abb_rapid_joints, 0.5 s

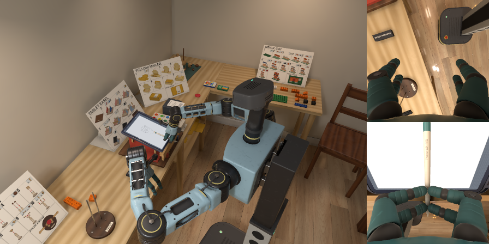R joints 69 29 -79 75 66 -76 120, 584 -143 83, 18 5 -98, 26 -97 0, 0, tips 19 -8 109, 19 8 108, -19 7 109, -19 -8 110. L joints 86 78 -80 122 100 -89 41, 393 269 232, -1 -17 -98, -100 7 0, 107, tips 19 61 131, 19 -61 131, -19 -61 131, -19 62 131. Torso joints 712. Base. Camera -160 798 1212, 44 -64 -64, -82 -57 1
T_ROB_R: MoveAbsJ [68.7,29.3,-79.1,74.8,66.5,-76.0,120.5], vmax, fine, tool0;
T_ROB_R: g_MoveTo 0.0;
T_ROB_R: Set_thumb [18.6,-8.5,108.9];
T_ROB_R: Set_index [18.6,7.6,108.1];
T_ROB_R: Set_middle [-18.6,7.5,108.6];
T_ROB_R: Set_ring [-18.6,-8.3,109.9];
T_ROB_L: MoveAbsJ [85.9,77.6,-79.9,122.0,99.9,-88.9,40.9], vmax, fine, tool0;
T_ROB_L: g_MoveTo 106.7;
T_ROB_L: Set_thumb [18.6,61.5,130.8];
T_ROB_L: Set_index [18.6,-61.4,130.8];
T_ROB_L: Set_middle [-18.6,-61.2,130.8];
T_ROB_L: Set_ring [-18.6,61.8,131.0];
Set_torso [712.1];
Set_base [0.0,0.0,0.0];

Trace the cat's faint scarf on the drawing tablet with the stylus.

T_ROB_R: MoveAbsJ [69.5,29.9,-79.4,75.9,67.1,-76.5,121.0], vmax, fine, tool0;
T_ROB_R: g_MoveTo 20.1;
T_ROB_R: Set_thumb [18.6,-18.5,109.5];
T_ROB_R: Set_index [18.6,17.6,108.8];
T_ROB_R: Set_middle [-18.6,17.5,108.2];
T_ROB_R: Set_ring [-18.6,-18.4,109.0];
T_ROB_L: MoveAbsJ [85.9,77.6,-79.9,122.1,100.0,-88.9,40.9], vmax, fine, tool0;
T_ROB_L: g_MoveTo 107.3;
T_ROB_L: Set_thumb [18.3,61.5,130.6];
T_ROB_L: Set_middle [-18.6,-61.2,130.9];
T_ROB_L: Set_ring [-18.6,62.0,131.0];
Set_base [0.1,0.0,0.0];
